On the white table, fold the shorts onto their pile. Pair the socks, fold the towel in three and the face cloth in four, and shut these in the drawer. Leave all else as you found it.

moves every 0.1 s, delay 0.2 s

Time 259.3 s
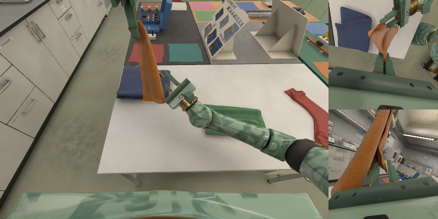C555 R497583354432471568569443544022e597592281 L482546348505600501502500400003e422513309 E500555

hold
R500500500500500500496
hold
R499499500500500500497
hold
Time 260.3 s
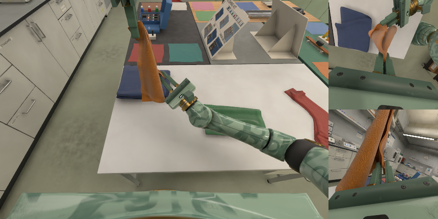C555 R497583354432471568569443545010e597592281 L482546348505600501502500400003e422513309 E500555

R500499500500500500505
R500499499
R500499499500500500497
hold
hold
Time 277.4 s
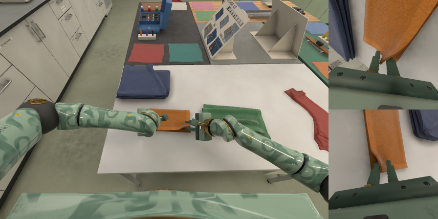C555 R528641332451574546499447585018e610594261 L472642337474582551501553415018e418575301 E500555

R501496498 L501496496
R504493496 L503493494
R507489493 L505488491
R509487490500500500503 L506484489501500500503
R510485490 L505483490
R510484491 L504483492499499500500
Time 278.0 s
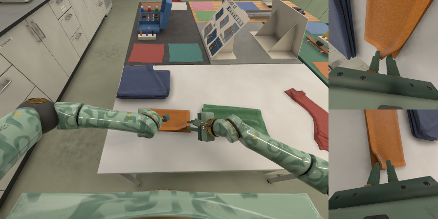C555 R531637329451574546499447585021e614591259 L474637334474582551501553415021e418575302 E500555

R510485492499499501500 L501484495495497498500
R510486493498499502500 L498486497491495496506
R509486494497499502500 L495486498489494495500
R509486495497499502504 L493485498488493494503
R510485495497499502500 L491485497488493494500
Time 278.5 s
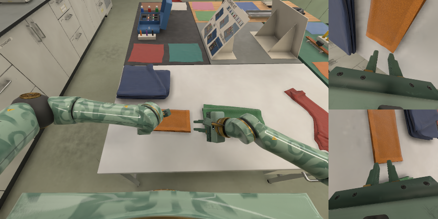C555 R536630326449574544500449586021e620585257 L474629331475587542507545411027e417571303 E500555

R511485495497498502503 L490485498489494494504
R511485495498498502500 L491485498489494494500
R511486495498499502500 L491486499488493494503
R510487495497499502500 L492486499488493494500
R510487495497499502503 L493487499489494494503
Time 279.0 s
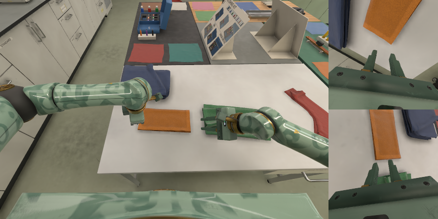C555 R542621322445574539499454589027e628575255 L469621330483597517524521405037e409563303 E500555

R510487495497499502500 L495489499489494495500
R510488495497499502500 L497492499489493495500
R510490496 L499493501494489496500
R510491496 L500494502499485498504
R510491496 L501494502501483499500
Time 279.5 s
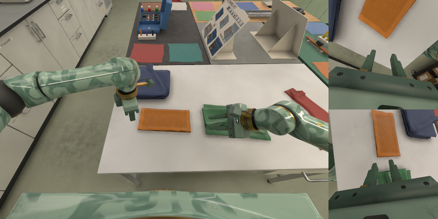C555 R548615320442574534499458591030e633566253 L467615330492600497539500408040e405559303 E500555

R510490496 L501494503502483499500
R509491495 L502495504502483498500
R509492496 L503495504502483498503
R510492496 L503495504502483499500
R510492496 L504496505501483499500
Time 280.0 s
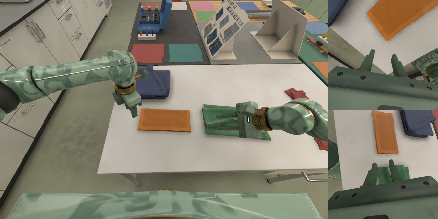C555 R553610318442574534499458591030e636557249 L468612332496600498567501425047e404556304 E500555

R509493496 L505497505501483498500
R508493496 L505497505502483498503
R509494496 L506498506502483499500
R509495497 L507498506501484499500e505501502
L505499503501490499500
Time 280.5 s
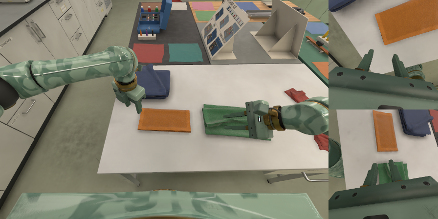C555 R558606316442574534499458591030e638550247 L470611334499600499585501448050e405554305 E500555

R501499499
R500499499
hold
L502501501500500500500
R500500500 L514507504500496500500
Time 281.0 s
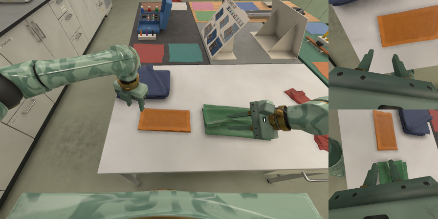C555 R560605315442574534499458591030e639546246 L472611336500600500591500459050e407554305 E500555

L526515507500492500500
L530519509500490500500
L529519508501490500500
L526519507501490500500
L524520506501490499503
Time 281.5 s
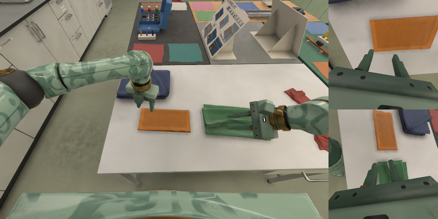C555 R560606316442574534499458591030e639546246 L483617339499600500595500470050e416557308 E500555

L522521505501490499500
L520521504500490500500
L517521503500490500500
L514522502501491500500
L512524500
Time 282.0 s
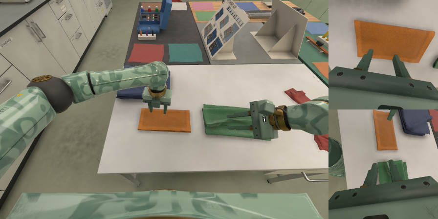C555 R560606316442574534499458591030e639546246 L496630342499600499600500491053e433564310 E500555

L511525500
L509524500
L507520499
L503514499
L501509500
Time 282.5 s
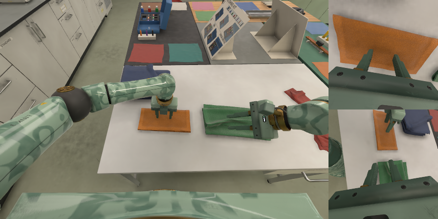C555 R560606316442574534499458591030e639546246 L501642343499600500600501495053e440570308 E500555

L499506500
L500505500
L500504500500499500497
hold
L499502499
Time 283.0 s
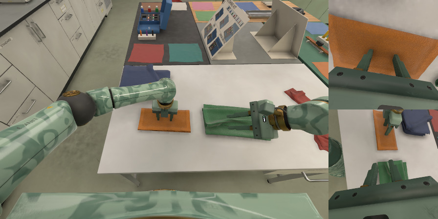C555 R560606316442574534499458591030e639546246 L502646343499600500600501495053e442573306 E500555

hold
hold
L499502500500500500500
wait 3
L499503499500500500495
hold
hold
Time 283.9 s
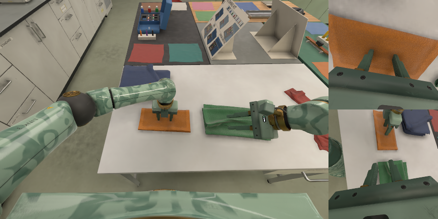C555 R560606316442574534499458591030e639546246 L502647343500600500600500496050e442573306 E500555

hold
L499502500500500500495
hold
hold
L498503499500500501495
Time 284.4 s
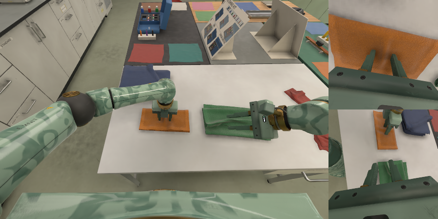C555 R560606316442574534499458591030e639546246 L502647343500600501600500495041e442573306 E500555

hold
hold
L499502499499500500496
hold
L499503500500500500497
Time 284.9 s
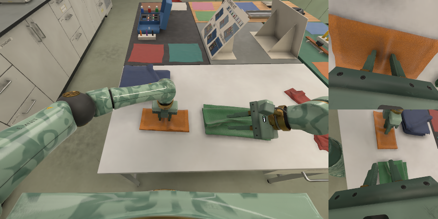C555 R560606316442574534499458591030e639546246 L502647343500600501600500495033e442573306 E500555

hold
L499502499500500501497
hold
hold
hold
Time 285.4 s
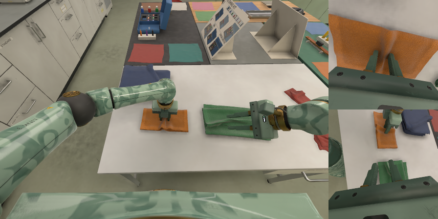C555 R560606316442574534499458591030e639546246 L502647343500600500600500495028e442573306 E500555

L499503499500500500495
hold
hold
hold
L499502499499500500495
hold
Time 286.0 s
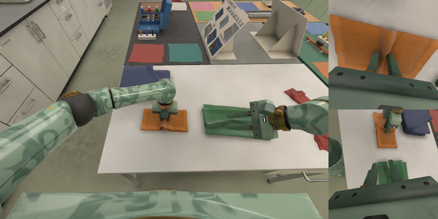C555 R560606316442574534499458591030e639546246 L502647343500600501600500495023e442573306 E500555

hold
hold
L499503500500500500490
L499503500500500500490
L498503499500500501494
L498503499500500501494
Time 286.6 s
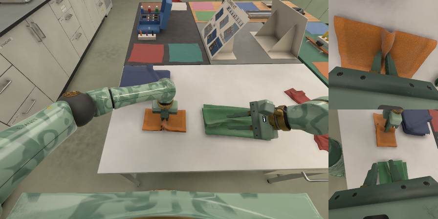C555 R560606316442574534499458591030e639546246 L502647343500600500600500495012e442573307 E500555

L499503500500500500495
L499503500500500500495
L498503499500500500495
hold
hold
hold
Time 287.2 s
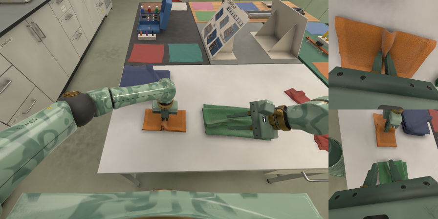C555 R560606316442574534499458591030e639546246 L502646343500600501600500495009e441573306 E500555

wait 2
L499497500
L499490500
L499486499
L500484499
L500483500
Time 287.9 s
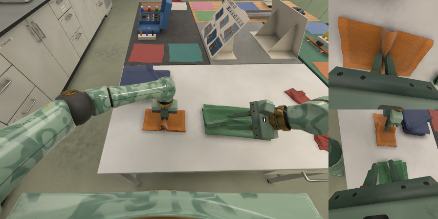C555 R560606316442574534499458591030e639546246 L501643343500600501600500495009e440572307 E500555

L500483500
L500482500
L500482500
L500482499
L500481500
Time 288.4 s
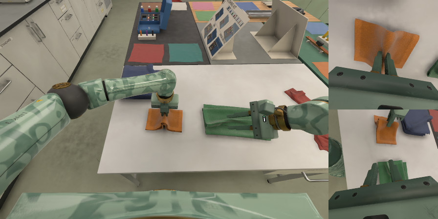C555 R560606316442574534499458591030e639546246 L502635343500600501600500495009e439568309 E500555

L500481500
L500480500
L500480499
L500479499
L500479500
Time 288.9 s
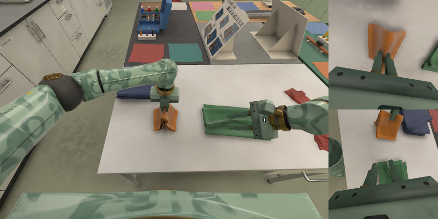C555 R560606316442574534499458591030e639546246 L502624343500600501600500495009e437562311 E500555

L499479500
L497480499501500500500
L495480498503500500500
L491480496505500500500
L486480493505500500500
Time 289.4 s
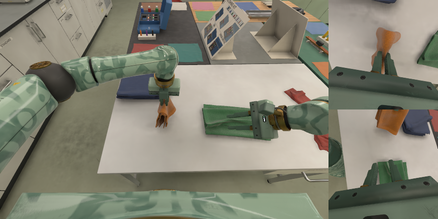C555 R560606316442574534499458591030e639546246 L501612342500600503600500495009e434554313 E500555

L482480492504500500500
L479480490504500500500
L477480489504500500500
L477481489503500500500
L486489493502500500500
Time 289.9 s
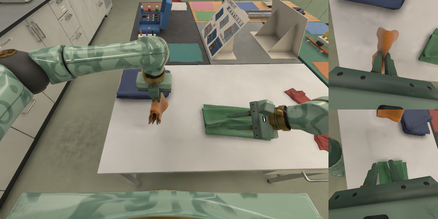C555 R560606316442574534499458591030e639546246 L492602338501599512600500495009e424548312 E500555

L495496498
hold
hold
hold
L500500499
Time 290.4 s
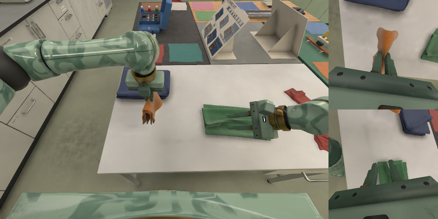C555 R560606316442574534499458591030e639546246 L487598336501599514600500495009e416544311 E500555

hold
hold
hold
hold
hold
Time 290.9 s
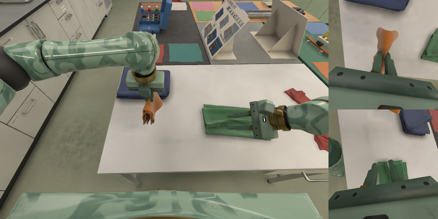C555 R560606316442574534499458591030e639546246 L487598336501599514600500495009e416544311 E500555

hold
hold
hold
hold
hold
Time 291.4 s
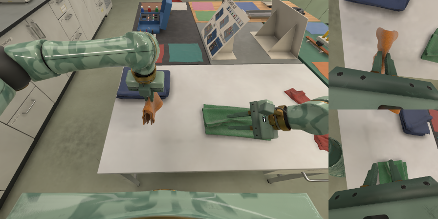C555 R560606316442574534499458591030e639546246 L487598336501599514600500495009e416544311 E500555

E499500
E487498
E464494
E432489
E401484
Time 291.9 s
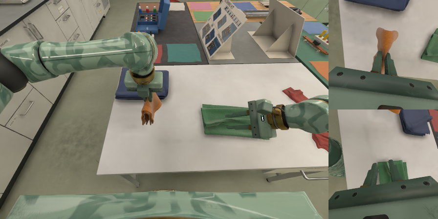C555 R557606317441574532497458591030e639546250 L484598335500599514600500498009e414545309 E498555

E375480
E356477
E346475
E346475
E356477
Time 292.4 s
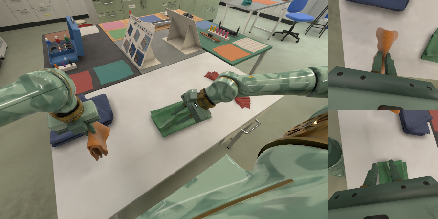C549 R503607333433574494446458573030e608547323 L432600307492599512584500555009e389546246 E464549

E376480
E404484
E438490
hold
hold
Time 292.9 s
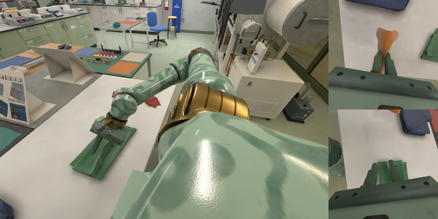C543 R440609310453574452412458522030e527549370 L402601245486599504529500596009e409548170 E424543

hold
hold
hold
hold
hold
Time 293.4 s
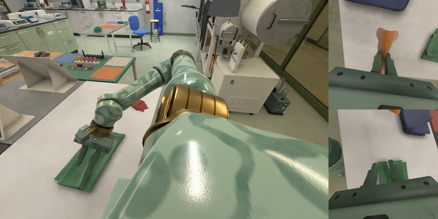C542 R434609305457574449410458515030e517549371 L401601237486599503522500598009e414548163 E420542

hold
hold
hold
hold
hold
